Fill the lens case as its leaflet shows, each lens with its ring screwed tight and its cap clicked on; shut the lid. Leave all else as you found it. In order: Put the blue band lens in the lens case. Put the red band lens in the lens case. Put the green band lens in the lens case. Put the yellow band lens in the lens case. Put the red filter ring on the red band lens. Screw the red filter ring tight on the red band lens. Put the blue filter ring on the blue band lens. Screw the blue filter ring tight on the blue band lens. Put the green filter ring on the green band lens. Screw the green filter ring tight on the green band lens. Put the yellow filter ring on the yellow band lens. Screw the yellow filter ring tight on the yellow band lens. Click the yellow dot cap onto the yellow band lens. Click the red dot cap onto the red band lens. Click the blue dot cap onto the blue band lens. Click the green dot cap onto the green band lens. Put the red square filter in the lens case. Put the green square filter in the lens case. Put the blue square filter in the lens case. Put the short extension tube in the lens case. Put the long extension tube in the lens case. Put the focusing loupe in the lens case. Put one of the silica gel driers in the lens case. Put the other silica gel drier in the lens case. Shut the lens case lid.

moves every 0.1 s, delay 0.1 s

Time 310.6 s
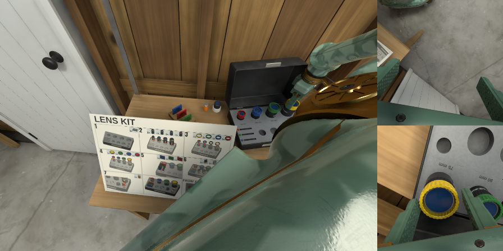C555 R613636375500600500435500424059e607532322 L396582249500600500409500458110e378545182 E458555

R500500500500443500500
R500499500500443500500
R501499499500442500500
R500500500500442500500
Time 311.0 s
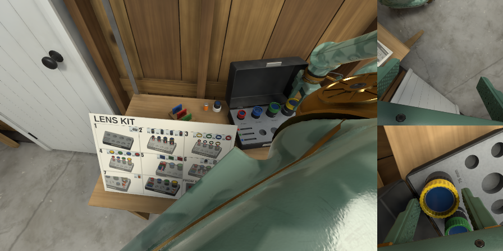C555 R613636375500600500513500401059e608533321 L397581249500600500409500458110e378544182 E458555

R500500500500442501500
R500500500500445501500
R500500500501458500500
R500500500501473500460
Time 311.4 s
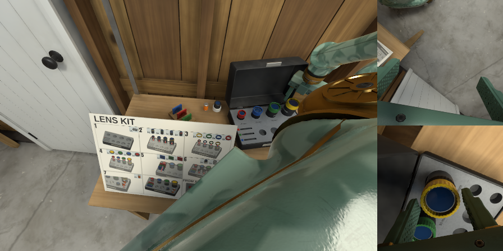C555 R613636375500600500577500436059e609533320 L397582249500600500409500458110e378544182 E458555

R500499499500487500460
R501499499500495500460
R500499500500499500490
R500500500500503500490
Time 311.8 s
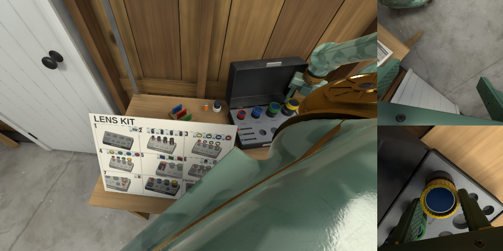C555 R613636375500600500584500447051e609533320 L397582249500600500409500458110e378544182 E458555

R500501500500513500490
R500502500500526500500
R500502500500541499500
R500503500499552499500
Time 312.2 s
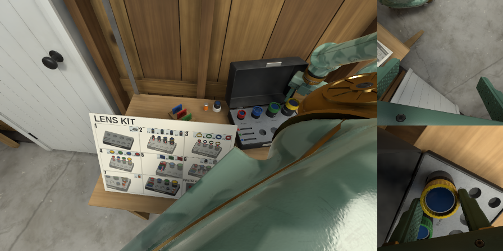C555 R613636375500600501561501421051e609533321 L397582249500600500409500458110e378544182 E458555

R500503500499557500500
R500503499499558500500
R500503499499558500500
R500503499499558500500
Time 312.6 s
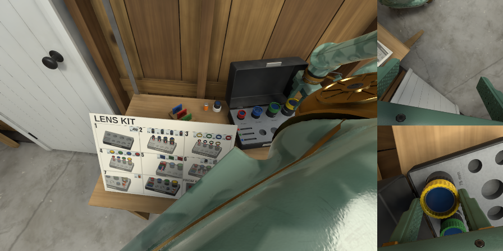C555 R613636375500600501483501401051e608532322 L397582249500600500409500458110e378544182 E458555

R500503499499558500500e499501501
R500503499499558500500
R500503499499558501500
R500503498499558501500
